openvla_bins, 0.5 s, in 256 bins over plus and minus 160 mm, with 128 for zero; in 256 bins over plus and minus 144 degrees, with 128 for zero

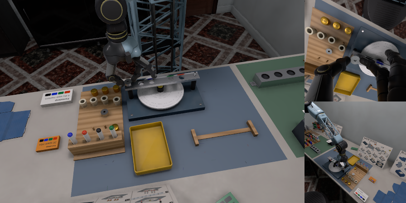R -92 -82 730, 6 64 77, 87 -42 27, 25, tips 0 -26 176, 30 94 177, 0 23 179, -30 95 176. Base. Camera 620, -6 -64 -77

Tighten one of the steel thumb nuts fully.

128 128 128 127 112 109 56 128 124 128 128 128 128 128 133 127 128 128 128 128 128 128
